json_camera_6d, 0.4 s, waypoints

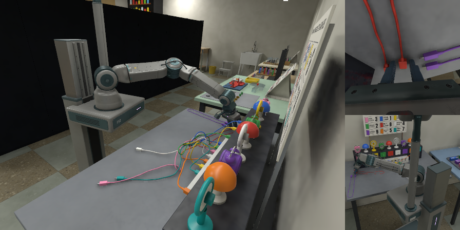R 374 75 1093, 34 76 55, -46 -38 80, 31. Camera 526, 4 -91 -42
{"arm": {"position": [0.374, 0.075, 1.093], "rotation": [-0.823, 0.523, -0.220, -0.457, -0.381, 0.804], "gripper": 0.031}}

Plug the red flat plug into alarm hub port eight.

{"arm": {"position": [0.374, 0.075, 1.093], "rotation": [-0.830, 0.516, -0.213, -0.444, -0.379, 0.812], "gripper": 0.000}}
